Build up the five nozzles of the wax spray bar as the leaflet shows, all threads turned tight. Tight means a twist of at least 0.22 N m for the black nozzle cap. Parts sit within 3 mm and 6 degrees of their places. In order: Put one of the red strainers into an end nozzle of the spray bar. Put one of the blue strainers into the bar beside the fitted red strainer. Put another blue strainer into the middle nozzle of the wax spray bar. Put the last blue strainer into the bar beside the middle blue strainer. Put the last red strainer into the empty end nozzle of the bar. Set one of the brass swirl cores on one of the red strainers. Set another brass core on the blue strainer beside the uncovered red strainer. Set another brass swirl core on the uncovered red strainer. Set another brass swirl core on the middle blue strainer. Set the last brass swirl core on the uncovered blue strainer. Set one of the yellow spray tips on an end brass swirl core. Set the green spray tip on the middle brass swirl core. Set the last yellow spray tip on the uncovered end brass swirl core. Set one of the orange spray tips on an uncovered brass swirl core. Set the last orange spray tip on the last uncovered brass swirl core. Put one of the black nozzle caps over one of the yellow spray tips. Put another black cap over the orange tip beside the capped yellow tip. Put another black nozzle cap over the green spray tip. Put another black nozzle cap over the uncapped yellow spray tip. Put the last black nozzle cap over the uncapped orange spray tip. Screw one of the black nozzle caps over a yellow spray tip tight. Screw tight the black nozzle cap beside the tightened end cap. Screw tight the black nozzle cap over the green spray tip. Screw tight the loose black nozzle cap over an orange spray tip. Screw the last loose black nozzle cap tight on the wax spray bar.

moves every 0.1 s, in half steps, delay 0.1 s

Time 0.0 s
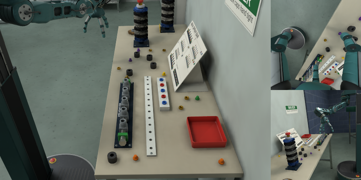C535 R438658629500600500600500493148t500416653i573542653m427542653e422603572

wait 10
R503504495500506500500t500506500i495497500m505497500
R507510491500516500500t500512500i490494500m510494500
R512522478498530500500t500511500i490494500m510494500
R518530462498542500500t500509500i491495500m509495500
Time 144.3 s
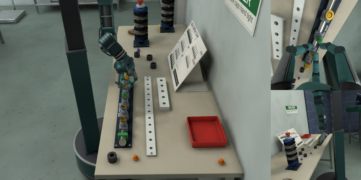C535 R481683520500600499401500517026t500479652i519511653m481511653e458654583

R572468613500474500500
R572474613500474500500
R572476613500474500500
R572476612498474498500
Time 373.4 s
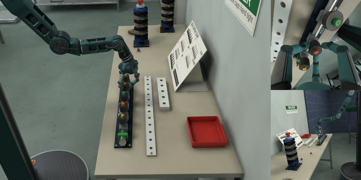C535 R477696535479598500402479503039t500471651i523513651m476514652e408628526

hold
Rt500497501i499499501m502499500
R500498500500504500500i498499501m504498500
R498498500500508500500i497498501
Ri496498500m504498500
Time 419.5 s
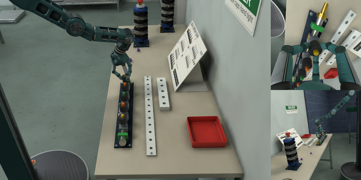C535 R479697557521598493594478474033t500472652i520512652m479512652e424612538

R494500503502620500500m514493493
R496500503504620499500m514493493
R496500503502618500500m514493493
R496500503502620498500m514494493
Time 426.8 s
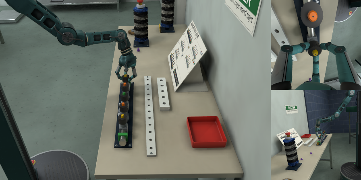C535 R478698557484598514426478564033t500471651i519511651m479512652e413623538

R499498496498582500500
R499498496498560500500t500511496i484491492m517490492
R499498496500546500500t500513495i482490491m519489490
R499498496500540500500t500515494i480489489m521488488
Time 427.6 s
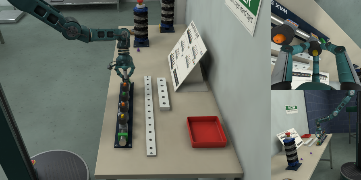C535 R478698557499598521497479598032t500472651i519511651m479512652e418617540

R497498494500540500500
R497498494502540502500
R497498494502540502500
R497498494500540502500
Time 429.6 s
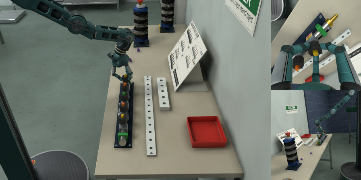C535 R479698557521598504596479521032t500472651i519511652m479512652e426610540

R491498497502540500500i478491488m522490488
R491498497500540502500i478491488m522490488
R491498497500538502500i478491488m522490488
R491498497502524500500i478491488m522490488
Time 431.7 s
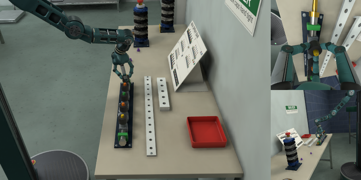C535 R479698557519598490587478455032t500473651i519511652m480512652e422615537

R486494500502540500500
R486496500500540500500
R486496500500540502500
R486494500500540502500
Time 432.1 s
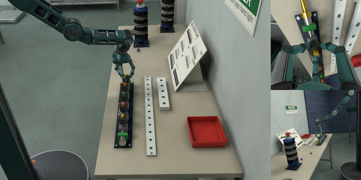C535 R479698556516598485571478433032t500473651i519511652m480512652e421617536

R486494500502540502500
R486496502502540500500
R486496502500538500500
R486494502500524500500
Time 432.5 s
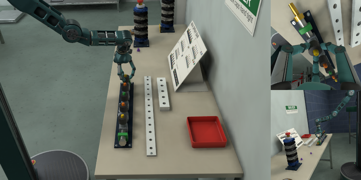C535 R479698556511598482549479416032t500473651i519511652m480511652e419618535

hold
hold
R485492505500504502500
R481492505500506502500
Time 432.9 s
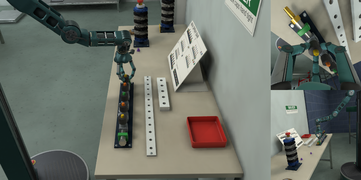C535 R479698556509598480540478411032t500473651i519511652m480511652e418619535

hold
R481492505502504500500
R483492507502516500500
R483492507500530502500
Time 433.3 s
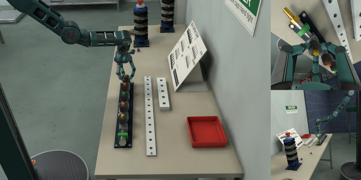C535 R478698556509598480537478410032t500473651i519511652m480511652e417620535

R483492507500538502500
R483492507500540502500
R485492507502540502500
R485492507502538502500
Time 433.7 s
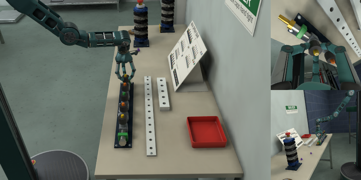C535 R478698556503598479514478403032t500473651i519511652m480511652e416621534

R485492507502538500500
R485492507500540500500
R485492507500540500500
R485492507500540502500
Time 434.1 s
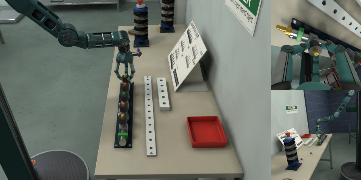C535 R478698556498598479487479403032t500472651i519511652m481511652e414623534

R485492507502540502500
R487492506502540502500
R487492506500540500500
R487492506500538500500
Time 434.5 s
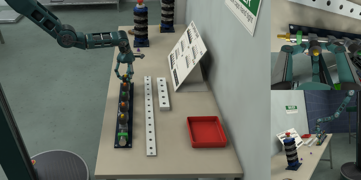C535 R478698556492598481461479410032t500472651i519511652m481511652e413624534

R487492508502526500500
hold
R494496501500498500500
hold
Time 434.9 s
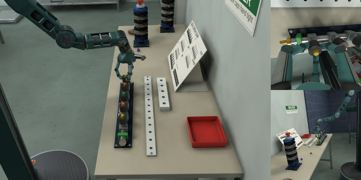C535 R478698556489598482446479418032t500472651i519511652m481511652e412625534

Ri471483480
R494496501500502500500
hold
hold
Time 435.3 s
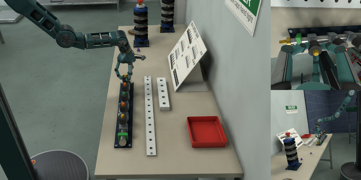C535 R478698556489598482448479417032t500472651i519511652m481511652e412624534

R492494503502510500500
R493490505502520502500
R495490505502528502500
R495492505500528500500
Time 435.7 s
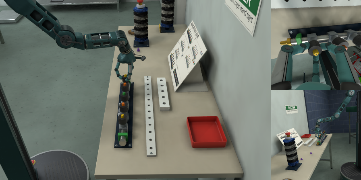C535 R478698556488598483443479420032t500472651i519511652m481511652e412624534

R495490505500520500500
hold
hold
R496498501500500500500
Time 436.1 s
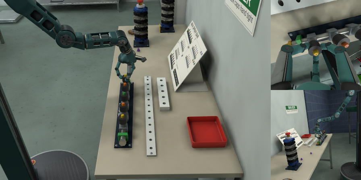C535 R478698556485598485434479428032t500472651i519511652m481511652e412624534

hold
hold
R496496501
R498498500500500500500
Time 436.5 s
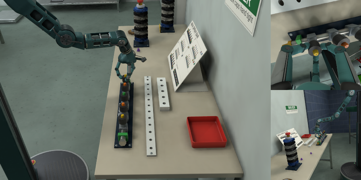C535 R478698556486598484435479427031t500472651i519511652m481511652e412624534

hold
R498498500
hold
hold
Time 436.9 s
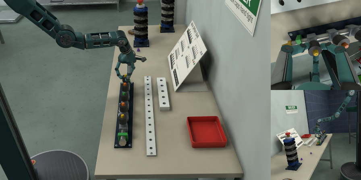C535 R478698556486598484435479427031t500472651i519511652m480511652e412624534

R498500500500500500500
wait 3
Rt500514495i482490490m518489490
Rt500502499i497498499m503498499
Rt500499500i501500500m499500500
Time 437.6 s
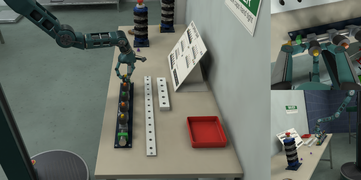C535 R478698556486598484436479426034t500471651i520511652m479512652e412624534

Rt500499500i501501500
R500500500t500499500i501501500m499501500
Rt500498500i501501500m498501500
Rt500496500i503502500m496502500
Rm497502500
Ri504503500m496503500
Rt500500501i505503500m496502500
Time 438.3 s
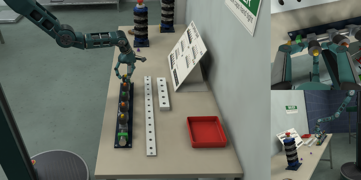C535 R478698556486598484435479427043t500466652i523513652m476514652e412624534

R498494502500498500500t500501501
R497480505502490500500m498501500
R495464505502470500500t500501500
R496448499500440500500
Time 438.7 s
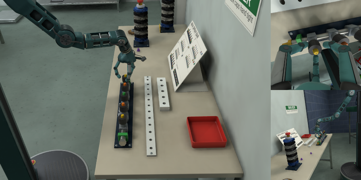C535 R478696557487598484437479425049t500466652i528516652m472516652e412624534

R495444485498418500500
R497452458500406500500
R497470434500398502500i501500500
R498488417500392502500
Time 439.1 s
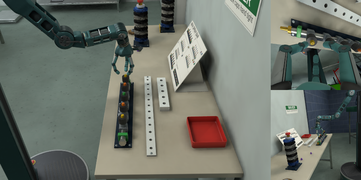C535 R477686553497598479482479404049t500467652i528516652m472516652e412625532

R498508419500392502500
R498532440498400502500
R498548464498406500500
R499552484498410500500
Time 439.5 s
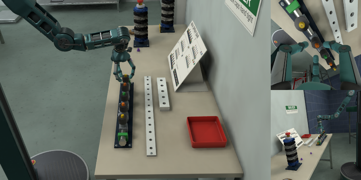C535 R477687538511598483552479417049t500467652i529517652m472516652e414624526

R499544496500410500500
R500526500500404500500
R500510498500396500500
R500500498500390500500
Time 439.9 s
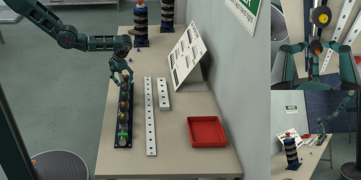C535 R477696536520598493592479466049t500467652i529517652m472516652e418621526

R500500500500388500500
R500498500500386500500
R502496500498386500500
R500496500498386500500
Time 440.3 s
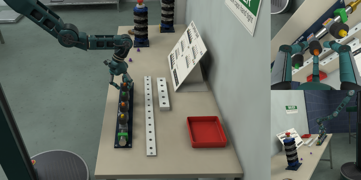C535 R477696536519598509589479541049t500467652i529517652m472516652e418621528

R500496500500388500500
R500496500500388500500
R502496500500386500500
R500498500498386500500
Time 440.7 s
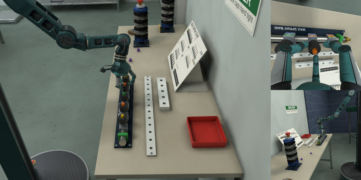C535 R477695536507598520533479592049t500467652i529517652m472516652e415623529

R502500502500386500500
R500502502500386500500
R502502500500386498500
R500504500500386498500
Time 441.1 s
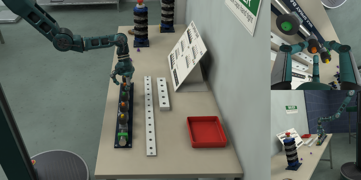C535 R477695536490598519456479587050t500467652i529517652m472516652e410626529

R500504502500392500500
R500506502500400500500
R500504502500416500500
R500502500500442498500
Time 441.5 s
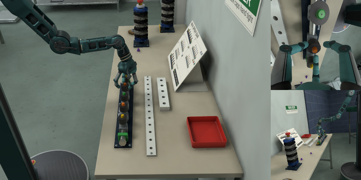C535 R477696536480598507408479532050t500467652i529517652m472516652e407628527

R500500498500466498500
R498500498500484500500
hold
hold
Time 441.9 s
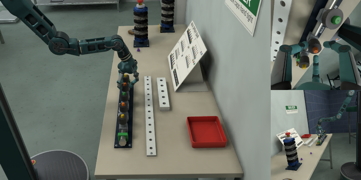C535 R477696536480598500402480504050t500467652i529517652m472516652e406629526

R504504497502506500500t500501500i499499500m501499500
R505508495500510500500t500505500i496498500m504498500
R503508495
Rt500505500i496498500m504498500
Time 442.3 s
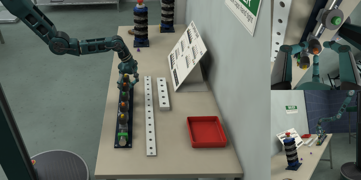C535 R477697536480598502402480507047t500468652i528516652m473516652e407629526

Rt500499500i496498500m504498500
Rt500499500i496498500m504498500
Ri496498500m504498500
R500500500500504500500i496498500m504498500
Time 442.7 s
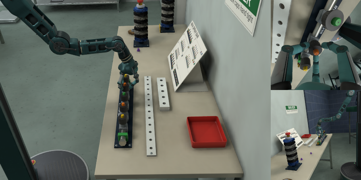C535 R477697535480598501402480508039t500470653i523513652m477513652e407629526

R500500500500516500500i499500500m501500500
R500500500500530500500t500507497i492496496m508495496
R502500498500538500500t500514495i484491492m516490492
R502500498500540500500t500519493i480488489m522487488
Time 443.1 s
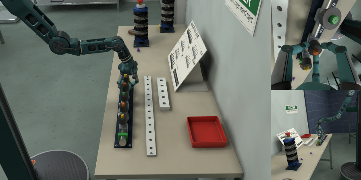C535 R477697536480598504404479518036t500470652i521512652m479512653e407629526

R502498498500540500500
R502498498500538500500t500516494
R500498498500530500500
R500500500500488500500
